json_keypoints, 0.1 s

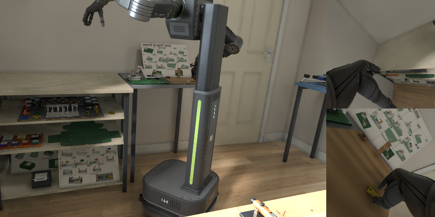R 183 -496 831, -9 -14 -99, 76 -65 2, 11, tips 13 22 104, 12 56 105, 5 36 63, -8 33 55, -18 33 50. L 379 402 1196, 0 0 -100, -100 0 0, 81, tips 13 10 103, 18 -89 104, 3 -90 105, -11 -90 102, -24 -88 86. Base. Camera -635 1472 1205, 46 -84 -29, -86 -50 6
{"right": {"points": [194.7, -478.8, 949.6, 171.5, -485.6, 831.0, 195.2, -505.7, 831.6], "thumb": [12.9, 22.3, 104.3], "index": [12.5, 55.8, 104.9], "middle": [5.4, 36.3, 62.8], "ring": [-7.9, 33.3, 55.2], "little": [-17.9, 32.7, 50.2]}, "left": {"points": [378.8, 402.1, 1316.2, 328.4, 401.9, 1196.2, 429.0, 401.8, 1196.1], "thumb": [12.6, 10.4, 103.3], "index": [17.7, -89.1, 104.2], "middle": [3.3, -89.6, 105.2], "ring": [-10.5, -90.1, 102.1], "little": [-23.6, -87.9, 85.7]}, "base": [0.0, 0.0, 0.000]}

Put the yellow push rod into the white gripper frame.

{"right": {"points": [195.0, -478.7, 947.5, 171.5, -486.0, 829.1, 194.9, -505.9, 829.6], "thumb": [12.2, 22.8, 103.9], "index": [12.2, 56.0, 104.9], "middle": [5.2, 36.7, 63.0], "ring": [-8.0, 33.3, 55.3], "little": [-17.6, 32.8, 50.5]}, "left": {"points": [378.9, 402.1, 1316.2, 328.4, 401.9, 1196.3, 429.0, 401.7, 1196.1]}}
